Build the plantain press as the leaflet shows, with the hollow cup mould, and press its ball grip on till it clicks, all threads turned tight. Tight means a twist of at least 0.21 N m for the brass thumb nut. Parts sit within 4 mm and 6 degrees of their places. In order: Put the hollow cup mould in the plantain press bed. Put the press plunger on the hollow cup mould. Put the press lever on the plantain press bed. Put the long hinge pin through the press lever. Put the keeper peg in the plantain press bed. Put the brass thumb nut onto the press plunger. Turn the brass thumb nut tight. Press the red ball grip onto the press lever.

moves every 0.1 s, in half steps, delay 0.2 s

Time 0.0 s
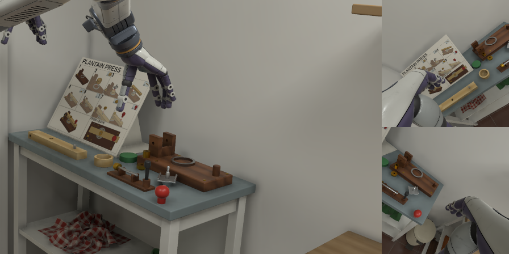C514 R477563541500600500570500571096t515488623i521606624m504606625r487607622l472604602e464491443 L386541622500600500429500429096t515512623i521394624m504394625r487393622l472396602e299524640

hold
B500499497
B500498489
B500495477
B500492465
B500490455
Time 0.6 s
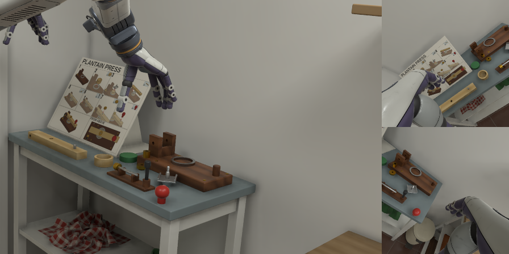C514 R478563538500600500572500569096t515488623i521606624m504606625r487607622l472604602e463491441 L389542621500600500428500431096t515512623i521394624m504394625r487393622l472396602e301524640

B501489446
B502487438
B502485432
B503485427
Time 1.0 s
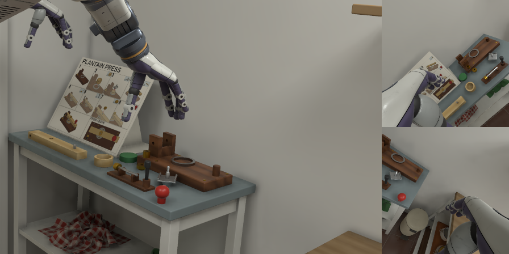C514 R485563514500600500581500558096t515488623i521606624m504606625r487607622l472604602e457491423 L409541609500600500419500442096t515512623i521394624m504394625r487393622l472396602e322524641

B504485423
B505485422
B506486423
B506487426
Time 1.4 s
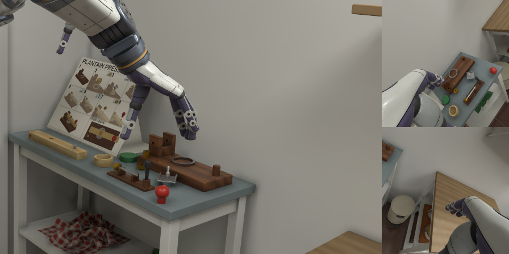C514 R489563477500600500592500538096t515488623i521606624m504606625r487607622l472604602e442491395 L437542587500600500408499462096t515512623i521394624m504394625r487393622l472396602e358524638

B506489430
B506490435
B505492443
B505494450
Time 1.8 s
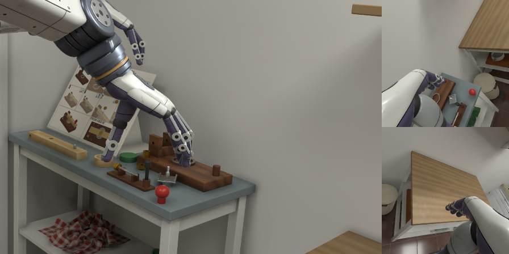C514 R486563442500600500599500517096t515488623i521606624m504606625r487607622l472604602e421492372 L460542561499600500401499483096t515512623i521394624m504394625r487393622l472396602e395524627

B504495460
B503496471
B502498483
hold
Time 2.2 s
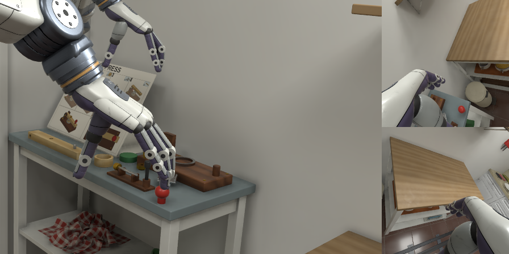C514 R480563421500600500600500503096t515488623i521606624m504606625r487607622l472604602e404491360 L471542543499600500400499497096t515512623i521394624m504394625r487393622l472396602e418524617

hold
hold
hold
hold
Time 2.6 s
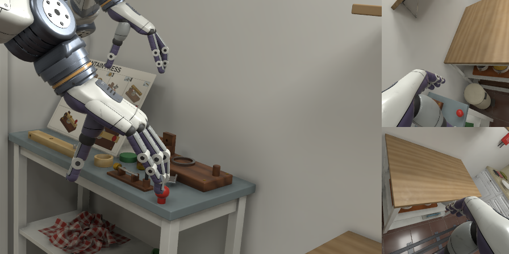C514 R479563419500600500600500501096t515488623i521606624m504606625r487607622l472604602e401491359 L472541541500600500400500499096t515512623i521394624m504394625r487393622l472396602e422524614

hold
E510500
E534500
E567500
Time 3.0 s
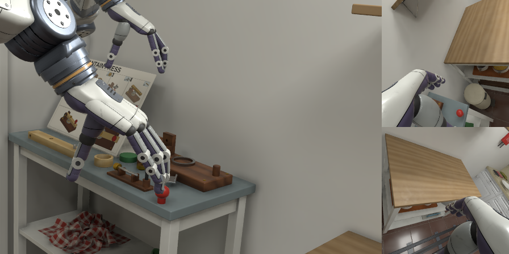C514 R479563419500600500600500501096t515488623i521606624m504606625r487607622l472604602e401491359 L472541541500600500400500499096t515512623i521394624m504394625r487393622l472396602e422524614

E598500
E618500
E621500
E605500
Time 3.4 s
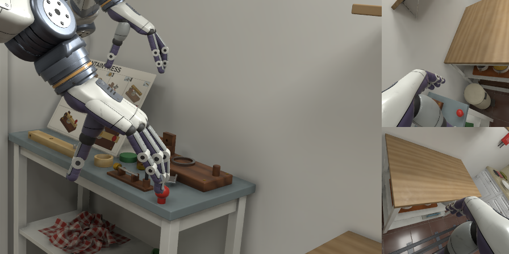C514 R479563419500600500600500501096t515488623i521606624m504606625r487607622l472604602e401491359 L472542541500600500400500499096t515512623i521394624m504394625r487393622l472396602e422524614

E574500
hold
hold
hold
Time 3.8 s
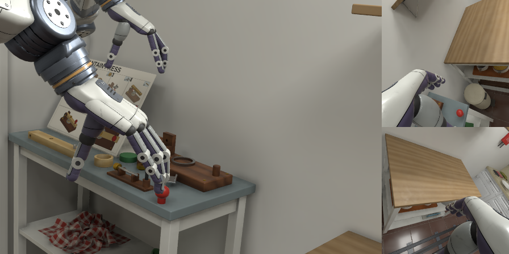C514 R479563419500600500600500501096t515488623i521606624m504606625r487607622l472604602e401491359 L472542541500600500400500499096t515512623i521394624m504394625r487393622l472396602e422524614

hold
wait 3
Lm500501500
Li498500500m500515500r500508501l500501501
Li496500500m500547485r500538496l502520507
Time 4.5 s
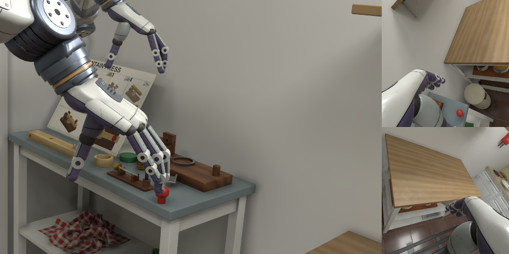C514 R479563419500600500600500501096t515488623i521606624m504606625r487607622l472604602e401491359 L472542541500600500400500499096t515512623i521394624m504394625r487393622l472396602e422524614

Li495500500m501554465r502563471l505552498
Lm502540454r502552451l507562471
Li498500500m502517465r502525452l505540452
Lr501504474l502512464
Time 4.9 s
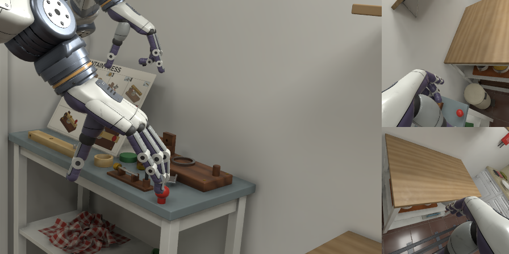C514 R479563419500600500600500501096t515488623i521606624m504606625r487607622l472604602e401491359 L472542541500600500400500499076t515512623i517395624m505447600r488448605l475436606e422524614

Ll500499484
Lm500500499
L496508511t500489501i500511501r500500499l500500497
L492522531500496500500t500491502i500508502m500500499r500500498
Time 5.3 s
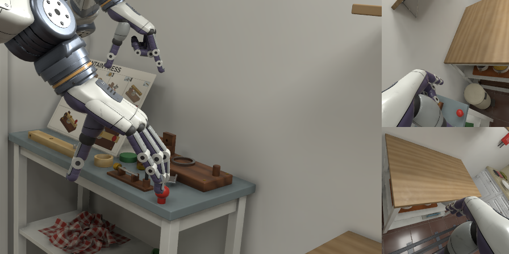C514 R479563419500600500600500501096t515488623i521606624m504606625r487607622l472604602e401491359 L472541541500600500400500499072t515512623i515395624m506457575r490460567l478461562e422524614

L483542557500492500500t500494501i500506501m500500499r500500499
L475562580500490500500t500495501i500506501
L471576597500490500500t500482501i500520501m500500498r500499498l501499498
L469578601500490500500t500497500i500503500m500500501r500499500l501500500
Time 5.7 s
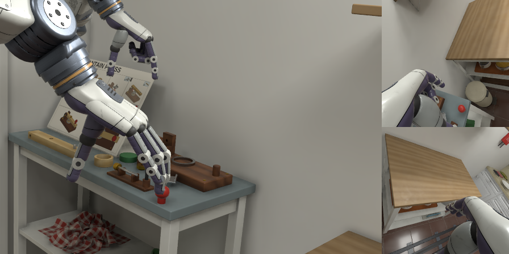C514 R479563419500600500600500501096t515488623i521606624m504606625r487607622l472604602e401491359 L470548549500600500400500496059t515503625i515403626m506457574r490460566l478461560e415526619

L467580603500488500500t500487500i500512500m500500499r500500498l500499498
L469580601500488500500t500508499i500490499m500500501r500500501l500500501
L470578600502488499500m500500501
L470578603502488499500
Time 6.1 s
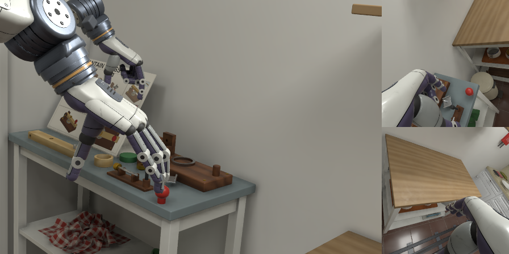C514 R479563419500600500600500501096t515488623i521606624m504606625r487607622l472604602e401491359 L463565571499600500401499487040t515491626i515417627m506457573r490460565l479461558e387527629

L470580603500488500500e410468494
L470580603500488500500
L470580603499488498500
L470580603500488500500
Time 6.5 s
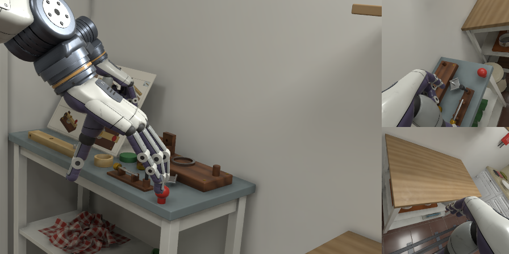C514 R479563419500600500600500501096t515488623i521606624m504606625r487607622l472604602e401491359 L457582592499600500402499479054t515500625i515406626m506457574r490459566l479461560e364520629

L470578603502488499500
L472578602502488499500
L470580600500488500500
L471580597500486500500
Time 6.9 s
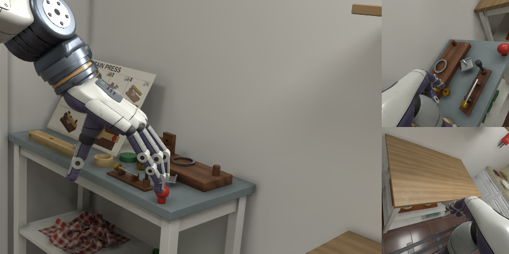C514 R479563419500600500600500501096t515488623i521606624m504606625r487607622l472604602e401491359 L450599614500600500404500471054t515500625i515406626m506457574r490459566l479461560e355515627

L474574583502488499500
L483560560502492499500
L491540535
hold
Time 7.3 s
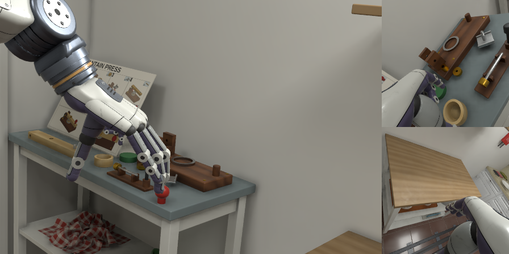C514 R479563419500600500600500501096t515488623i521606624m504606625r487607622l472604602e401491359 L444615633500600500407500463054t515500625i515406626m506457574r490459566l479461560e356515627

L498502501
hold
hold
L501516502t500497500i500504500
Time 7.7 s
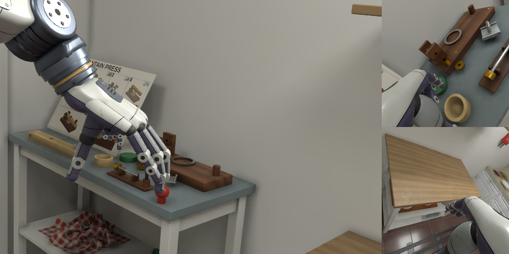C514 R479563419500600500600500501096t515488623i521606624m504606625r487607622l472604602e401491359 L443618635500600500408500462054t515500625i515406626m506457574r490459566l479461560e357517628

L503534500
L502542499t500497500
L500540500t500497500i500504500
L500524500
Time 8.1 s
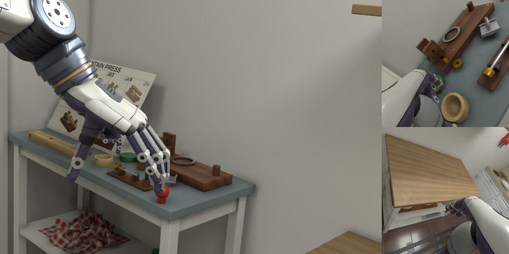C514 R479563419500600500600500501096t515488623i521606624m504606625r487607622l472604602e401491359 L444623635500600500408500462050t515498625i515410626m506457574r490459566l479461560e359519628

Lt500497500i500504500
L499500498t500497500i500504500
Li500504500
Lt500497500i500504500
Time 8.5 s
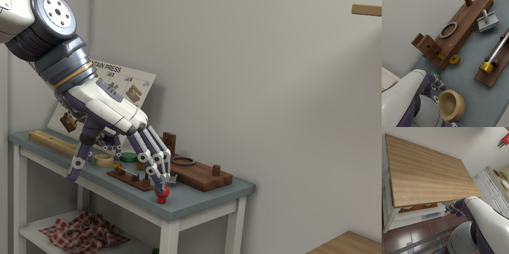C514 R479563419500600500600500501096t515488623i521606624m504606625r487607622l472604602e401491359 L443627636500600500408500462045t515495625i515414626m506457574r490459566l479461560e362521629

Li500504500
Lt500497500i500504500
Lt500497500i500505500
Li500505500
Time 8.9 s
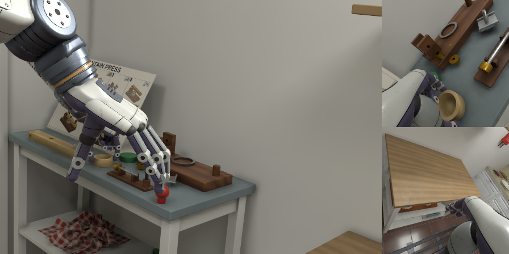C514 R479563419500600500600500501096t515488623i521606624m504606625r487607622l472604602e401491359 L443627635500600500408500462039t515492625i515419626m506457574r490459566l479461560e362521629

Lt500500499i500502500
Lt500494500i500507499m500500498r500500499l500500499
Lt501487499i501512498m500500497r500500497l501500497
Lt501485499i501513498m500500497
Lt501483499i501515498m500500497r500500497l501500497
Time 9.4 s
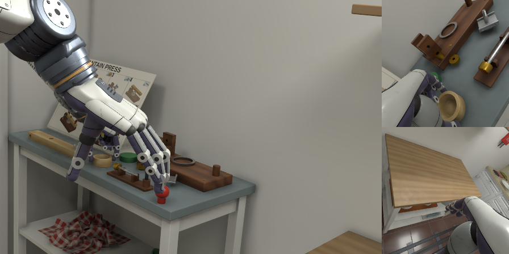C514 R479563419500600500600500501096t515488623i521606624m504606625r487607622l472604602e401491359 L443627635500600500408500462037t515491624i515422626m506457574r490459566l479461560e362521629

L500496500m500500497r500500497l501500497
L502476499m500500497
L506454495m500500497r500500497l500500498e478484496
L529440475e489492496
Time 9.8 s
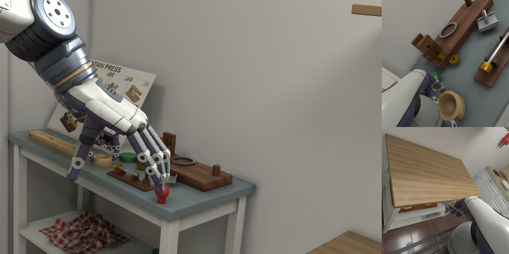C514 R479563419500600500600500501096t515488623i521606624m504606625r487607622l472604602e401491359 L443627635500600500408500462035t515490625i515423625m506457570r490460562l479461556e361521629

L556440451i502516497m500500497r500499497l500500498
L583462443498498501500
L605482451m500500497l500499498
L619494476m500499498r499499498
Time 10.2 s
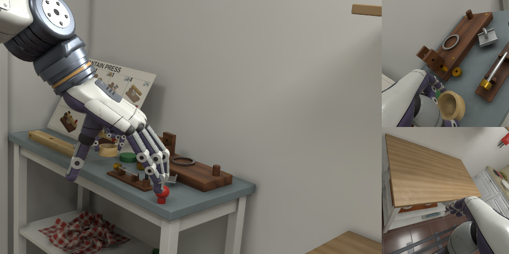C514 R479563419500600500600500501096t515488623i521606624m504606625r487607622l472604602e401492359 L449616630501600500408501462035t515489625i515422626m506456566r490460559l479461553e360520629

L625496500501498502500
L623496520
L621496530t500484498m500499499r500498499l500499500e599532486
L618498535500498497500
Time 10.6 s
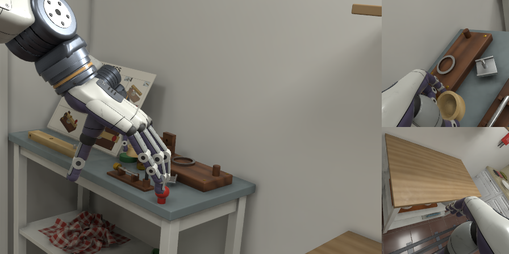C514 R479563419500600500600500501096t515488623i521606624m504606625r487607622l472604602e401492359 L473614625499600500408499460036t515490625i515423625m506456563r490458556l479460551e377528630

L614502533
L586514526502498499500
L555518518
L523512512
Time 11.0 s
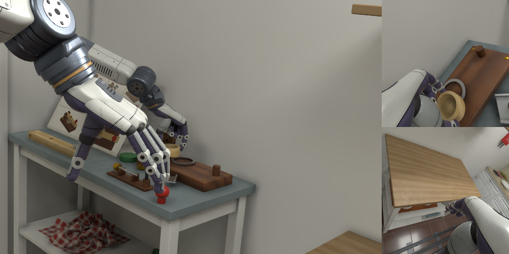C514 R479563419500600500600500501096t515488623i521606624m504606625r487607622l472604602e401491359 L498613631499600499409499460036t514490624i515423625m506455563r490457556l478459551e398535626

hold
hold
hold
hold
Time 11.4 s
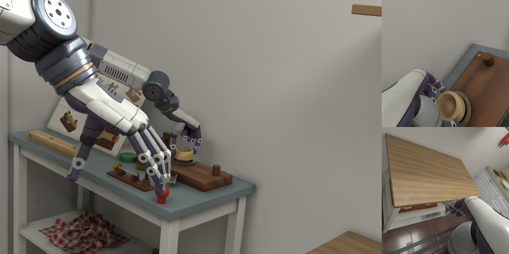C514 R479563419500600500600500501096t515488623i521606624m504606625r487607622l472604602e401491359 L505616634500600500409500459036t514490624i515423625m506455563r490457556l478459551e405538623

hold
L501502502t502484499i501515498
hold
hold
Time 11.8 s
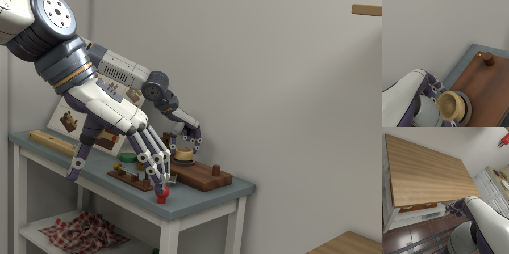C514 R479563419500600500600500501096t515488623i521606624m504606625r487607622l472604602e401491359 L505616634500600500409500459036t514490624i515423625m506455563r490457556l478459551e405538623

hold
L500502500
L500506500
L500508497
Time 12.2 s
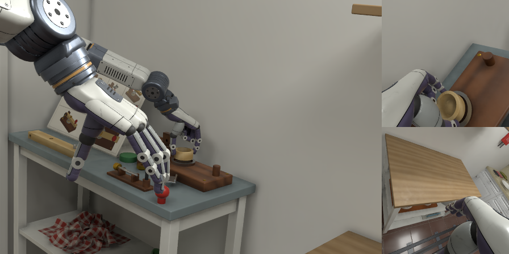C514 R479563419500600500600500501096t515488623i521606624m504606625r487607622l472604602e401491359 L505616634500600500409500459036t515490625i514423626m506455563r490457556l478459551e405538623

L500510497
L500512500
L498512501
L500512500
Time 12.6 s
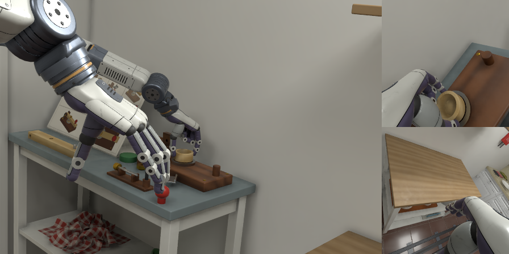C514 R479563419500600500600500501096t515488623i521606624m504606625r487607622l472604602e401491359 L505618634500600500409500459036t515490625i514423626m506455563r490457556l478459551e406539622

hold
hold
hold
Lt501487499i502512498
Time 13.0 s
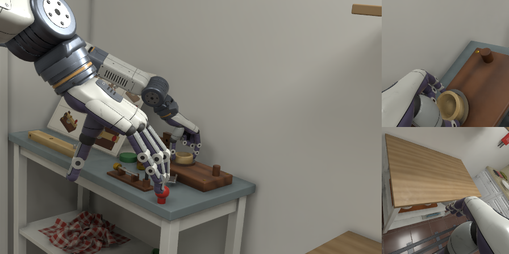C514 R479563419500600500600500501096t515488623i521606624m504606625r487607622l472604602e401491359 L505620634500600500409500459036t515490625i514423625m506455563r490457556l478459551e406540622

L500498500t500495500i500505500
Lt500501500i500499500
L500496500t500503500i500497500
L500486500t500505500i500496500
L500476500t500507500i500490500m500501505r500501502l500501503
L500472500t500503500i500492500m500501506r500502506
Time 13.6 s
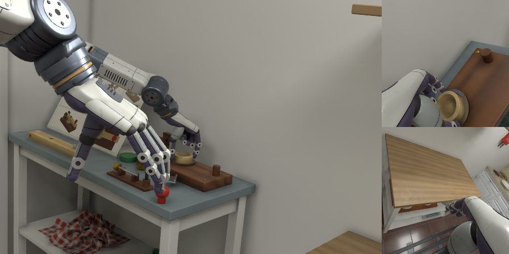C514 R479563419500600500600500501096t515488623i521606624m504606625r487607622l472604602e401491359 L505619634500600500409500459040t515492625i515420626m506455563r490457556l478459551e406540622

L500474500t500499500m500500506r500502504l501502504
L500484500m500500506r500503504l501501504
Lm500501505r500502504l501501504
Li500501500m500501504l500500504
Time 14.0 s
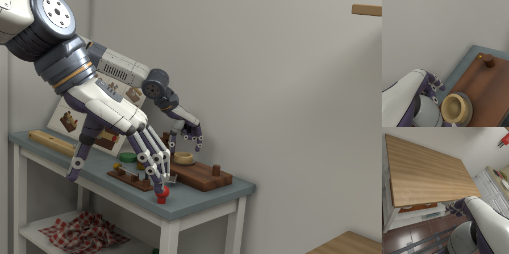C514 R479563419500600500600500501096t515488623i521606624m504606625r487607622l472604602e401491359 L505614634500600500409500459047t515496625i514412626m506456569r490459560l478461555e405538623

Ll500500502
L499498498t500496500i500504500r500499502
L495486486500502500500t500489500i500511500r500499502
L488476468500504500500i500511500
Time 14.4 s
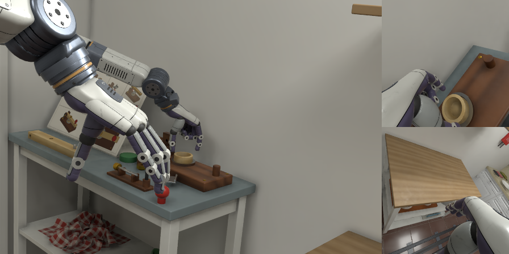C514 R479563419500600500600500501096t515488623i521606624m504606625r487607622l472604602e401491359 L505614634500600500409500459045t515494625i515413626m506457574r490461564l478461559e405538623

L476476436500508500500t500491500i500511500
L465484411500514500500t500492500e474482512
L460494399500516500500t501501500i501503500
L461500401498514501500t501495499i501509499m500500499r500500499l501500499
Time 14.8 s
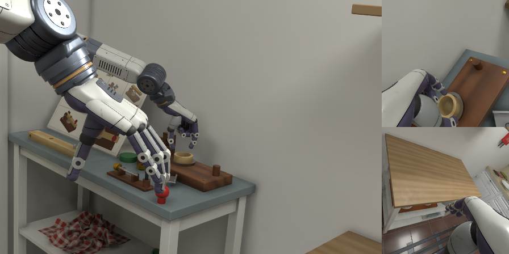C514 R479563419500600500600500501096t515488623i521606624m504606625r487607622l472604602e401491359 L502609624500600500407500463027t515483625i515425626m506457574r490460566l478461559e401536625

L470510420498510501500t500499499i500503499m500500501r499500500l501500500
L481516448498506501500t500493499i500507499m500500499r500500499
L490512474t500499500i500497500m500500501r500500501l500500501
L498504491
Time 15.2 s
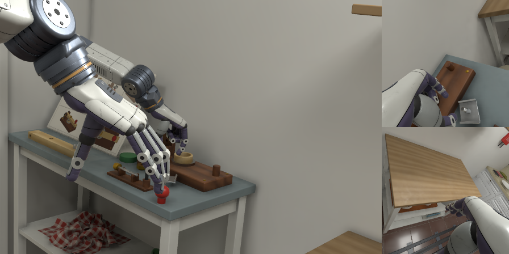C514 R479563419500600500600500501096t515488623i521606624m504606625r487607622l472604602e401491359 L495610606500600500404500471020t515479624i515432625m506457574r490460566l479461559e397534626

hold
hold
L498516501t500496500i500503500
L498532501
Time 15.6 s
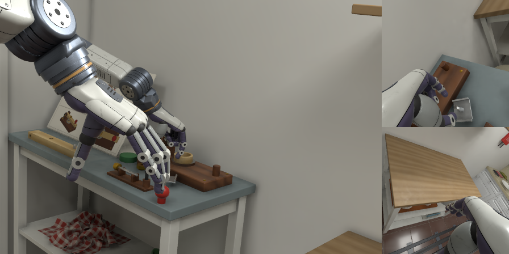C514 R479563419500600500600500501096t515488623i521606624m504606625r487607622l472604602e401491359 L494611604500600500404500472020t515478624i516429625m506457574r490460566l479461560e397535626

L500542500i500504500
L500542500t499497500i499504500
L500542500t499497500
L500536500t500497500i500504500
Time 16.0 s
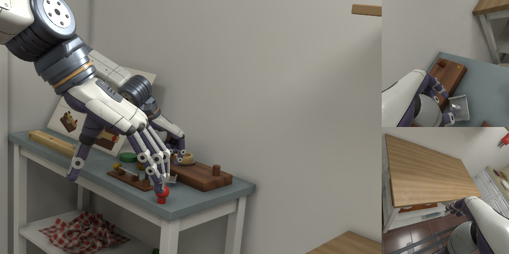C514 R479563419500600500600500501096t515488623i521606624m504606625r487607622l472604602e401491359 L494617604500600500404500472014t515474624i516433625m506457574r490460566l479461560e398536625

L500522500t500497500i500504500
Lt500497500i500504500
Lt500497500i500504500
Lt500497500i501505500
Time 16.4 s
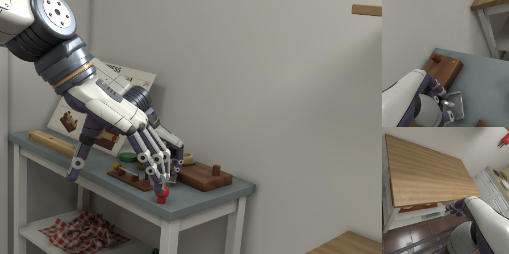C514 R479563419500600500600500501096t515488623i521606624m504606625r487607622l472604602e401491359 L494624604500600500404500472009t515470624i515437625m506457574r490460566l479461560e400539624

Lt500497500i501505500
Lt500497500i501505500
Lt500502500
Lt500496499i500505498m500500499r500500499l500500499
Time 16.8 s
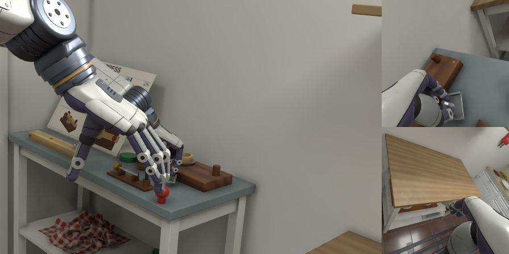C514 R479563419500600500600500501096t515488623i521606624m504606625r487607622l472604602e401491359 L494624604500600500404500472003t515467624i516442626m506457574r490460566l479461560e400539624

Lt501490497i501509496m500500497r500500497l500500497
Lt502485495i502512495l501500497
Lm500500497r500500497
Lt501487496m500500497r500500497l501499497
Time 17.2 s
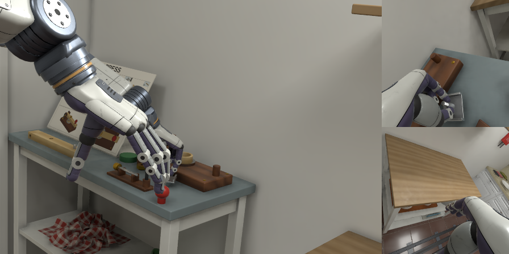C514 R479563419500600500600500501096t515488623i521606624m504606625r487607622l472604602e401491359 L494624604500600500404500472001t515466624i516444625m506457572r490460564l478461558e400539624

Lm500500497r500500497
Lm500500497r500500497l500500498
Lm500500497r500500497l500500498
L500498500
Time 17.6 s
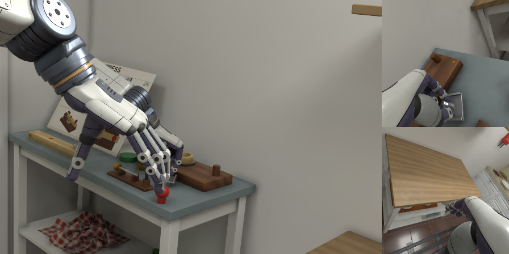C514 R479563419500600500600500501096t515488623i521606624m504606625r487607622l472604602e401491359 L494624604500600500404500472000t515466624i516444625m506456569r490460561l479460555e400539624

Lm500500497r500499497l500499498
hold
hold
L500476500t502487496m500499498r500499499l500499499
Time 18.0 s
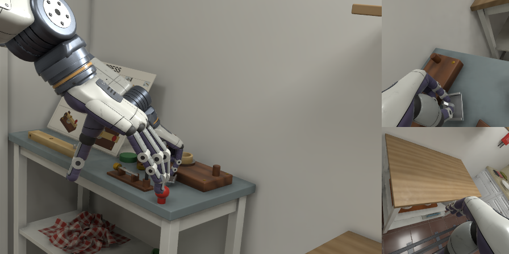C514 R479563419500600500600500501096t515488623i521606624m504606625r487607622l472604602e401491359 L494623604500600500404500472000t515466624i516444625m507456566r490459558l479460552e400539624

L501452502502498499500
L505434514502480499500
L509430529500462500500r499498499e504478502
L517442547498448501500
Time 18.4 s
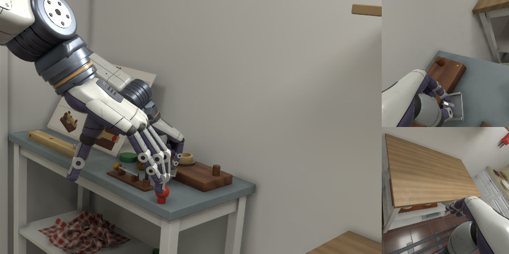C514 R479563419500600500600500501096t515488623i521606624m504606625r487607622l472604602e401491359 L494617604500600500405500470001t515465624i516444625m507455563r490459556l478458551e399538625

L523462560500442500500
L528480574501440502500
L530486583501440502500
L527492580500442500500
